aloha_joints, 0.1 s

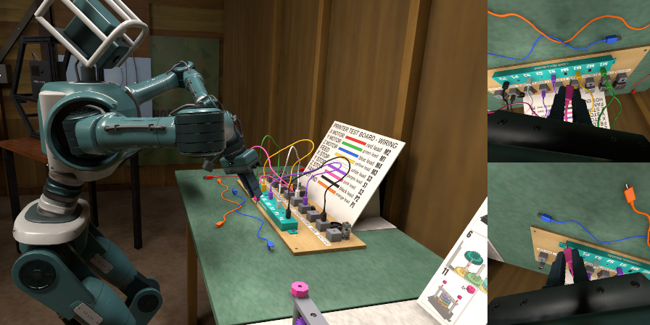R joints 101 48 -101 124 67 -82 51, 456 -183 129, 44 -9 -89, -39 87 -28, 13. L joints 114 21 -110 115 71 -74 77, 473 42 160, 56 1 -83, 30 93 22, 13. Torso joints 333. Base. Camera 169 -1109 467, 25 93 -25, 97 -25 3
[1.991, 0.374, -1.921, 2.010, 1.235, -1.288, 1.340, 0.12, 1.766, 0.843, -1.770, 2.171, 1.176, -1.440, 0.892, 0.12, 0.333, 0.000, 0.000, 0.000]

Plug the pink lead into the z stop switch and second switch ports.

[1.958, 0.416, -1.953, 2.100, 0.959, -1.316, 1.694, 0.00, 1.674, 0.796, -1.755, 2.226, 0.925, -1.407, 1.291, 0.00, 0.334, 0.000, 0.000, 0.000]
